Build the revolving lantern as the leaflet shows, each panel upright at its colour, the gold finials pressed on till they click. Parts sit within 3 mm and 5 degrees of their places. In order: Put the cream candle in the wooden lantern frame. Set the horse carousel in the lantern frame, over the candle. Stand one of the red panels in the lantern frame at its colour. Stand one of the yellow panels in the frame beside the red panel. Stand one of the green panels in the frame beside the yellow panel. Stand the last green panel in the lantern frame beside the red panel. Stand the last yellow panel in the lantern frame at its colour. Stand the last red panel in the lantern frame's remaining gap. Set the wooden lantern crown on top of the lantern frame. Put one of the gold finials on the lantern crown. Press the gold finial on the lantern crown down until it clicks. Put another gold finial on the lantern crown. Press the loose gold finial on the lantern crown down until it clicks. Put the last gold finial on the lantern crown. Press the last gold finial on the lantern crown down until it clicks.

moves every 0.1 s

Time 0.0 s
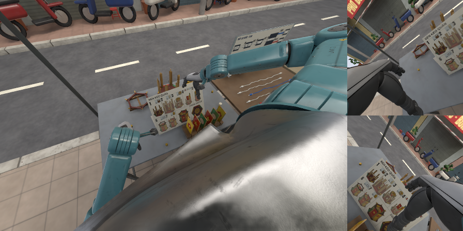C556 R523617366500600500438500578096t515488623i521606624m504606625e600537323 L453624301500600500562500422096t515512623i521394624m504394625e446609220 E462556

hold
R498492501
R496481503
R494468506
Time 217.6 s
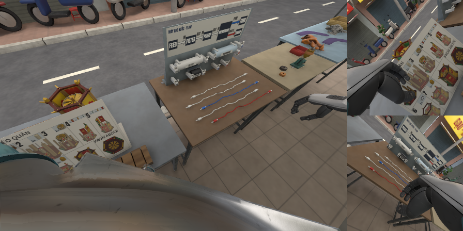C555 R634604320501600503464498593021t515529624i524565625m506565625e632545227 L366598269500600500525500403031t515476625i524430626m506431625e409590203 E515556

L502539465499513500500
L502541467500512500500e530507493
L502541467500512500500e527515506
L502541468499512500500e522520517
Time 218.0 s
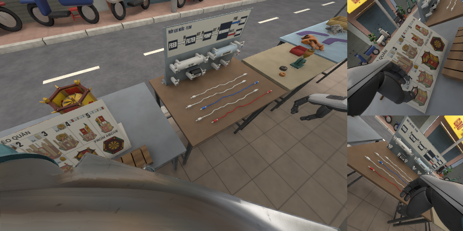C555 R634604320501600503464498593021t515529624i524565625m506565625e632546227 L367618252500600501505501400031t515476625i524430626m506431625e423594200 E515556

L502541468499512501500e516520521
L501541468499512501500e511518522
L502541468499513500500e505515521
L502541468499513500500e501511519
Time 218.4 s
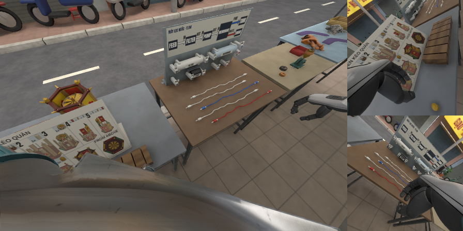C555 R634604320501600503464498593021t515529624i524565625m506565625e632545227 L368636238500600501486501401031t515476625i524430626m506431625e428602209 E515556

L501539470499512500500e498508515
L501531476499509500500e496503507
L501522483499507500500
L500512490
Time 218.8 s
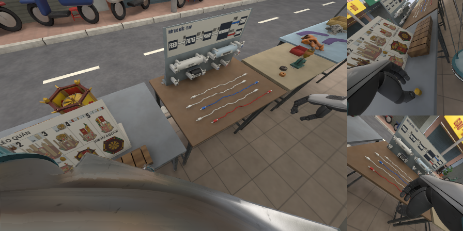C555 R634604320501600503464498593021t515529624i524565625m506565625e632545227 L369648229501600501474501403031t515476625i524430626m506431625e427604213 E515556

L499504496499501501500
hold
hold
hold
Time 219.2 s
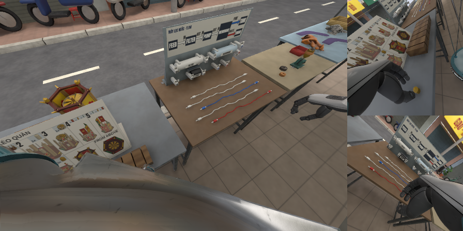C555 R634604320501600503464498593021t515529624i524565625m506565625e632545227 L368648229500600500474500403031t515476625i524430626m506431625e427603212 E515556

L500507500
L500515500
L500518500
L500518500
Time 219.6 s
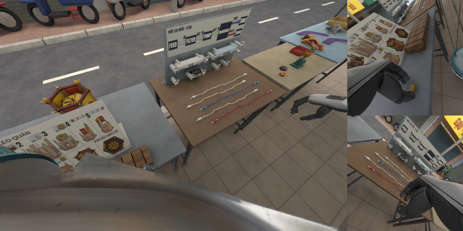C555 R634604320501600503464498593021t515529624i524565625m506565625e632545227 L368654228500600500474500403031t515476625i524430626m506431625e427604213 E515556

L500517500
L500515500
L500509500
hold
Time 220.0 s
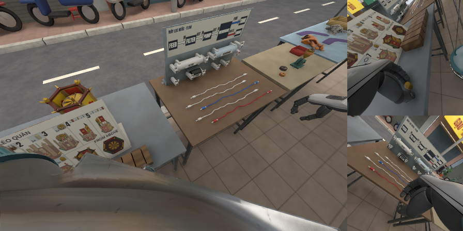C555 R634604320501600503464498593021t515529624i524565625m506565625e632545227 L368660228500600500474500403031t515476625i524430626m506431625e427604213 E515556

hold
hold
Lt500493500i500505500m500505500
hold
Li500506500
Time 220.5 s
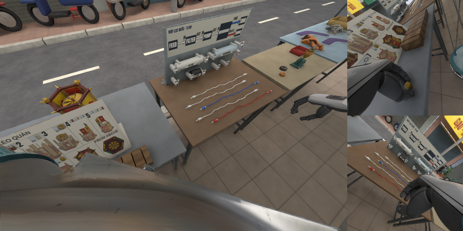C555 R634604320501600503464498593021t515529624i524565625m506565625e632545227 L368659228500600500474500403021t515471625i524434626m506435625e427604213 E515556

Lt500495500i500506500m500505500
Lt500495500i500506500m500505500
Lt500495500i500506500m500505500
Lt500495500i500506500m500505500
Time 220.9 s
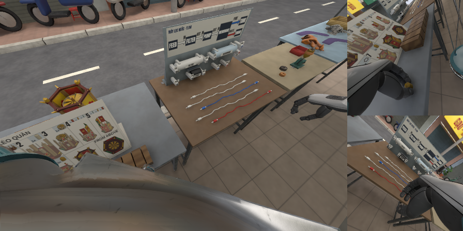C555 R634604320501600503464498593021t515529624i524565625m506565625e632545227 L368659228500600500474500403012t515467625i524440626m506440625e427604213 E515556

Lt500500499i500501499m500505500
Lt500496499i500503499m500501500
Lt500491497i499504498m500501498
Lt501489497i499505499m500501498
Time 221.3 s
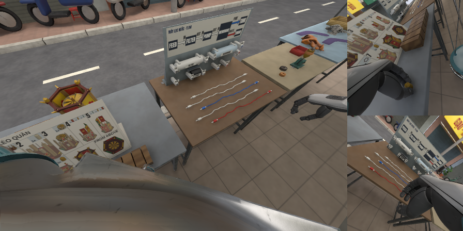C555 R634604320501600503464498593021t515529624i524565625m506565625e632545227 L368659228500600500474500403010t515466625i524441626m507440625e427604213 E515556

Lm500503498
Lt501492498
hold
hold
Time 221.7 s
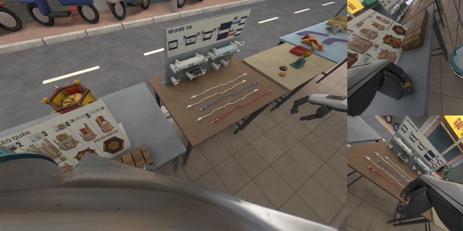C555 R634604320501600503464498593021t515529624i524565625m506565625e632545227 L368659228500600500474500403010t515465624i524441626m507440625e427604213 E515556

L500493500
L500485500
L500479500
L500477500e500499499
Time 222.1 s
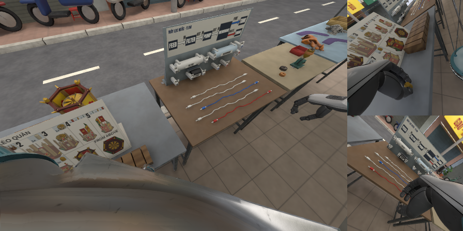C555 R634604320501600503464498593021t515529624i524565625m506565625e632545227 L368653229500600500474500403010t515465624i524441626m507440625e427604212 E515556

L500479500e499500500
L500484500
L500491500
hold
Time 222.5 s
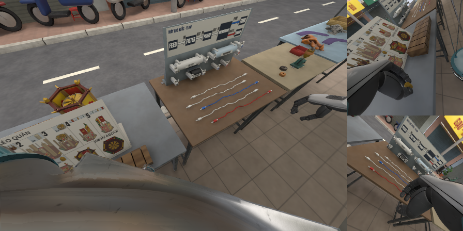C555 R634604320501600503464498593021t515529624i524565625m506565625e632545227 L368647229500600500474500403010t515465624i524441626m507440625e427603212 E515556

hold
hold
L500491508500501499500
L501480517500502499500e498498498
L501470526500503500500e497493490
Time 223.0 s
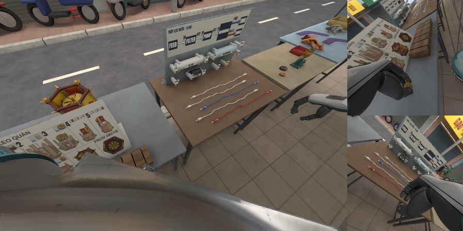C555 R634604320501600503464498593021t515529624i524565625m506565625e632545227 L368643232501600500473500404010t515465624i524441626m507440625e427603212 E515556

L502463531500503500500t502492498i499506498e493488483
L502460534501503499500t502491498m499504499e487484480
L502460534501503499500t502489497i498507498e481480479
L502459535501503499500e476476479
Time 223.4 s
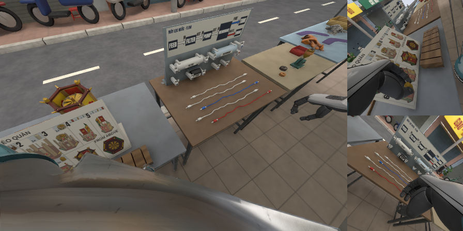C555 R634604320501600503464498593021t515529624i524565625m506565625e632545227 L369626246501600499468500405009t515465625i524441626m506441625e421596204 E515556

L503459535501503499500m500504498e471472481
L503459535501503498500i499507497e468474489
L502460535501503498500e467481502
L502460535501504499500e466487512
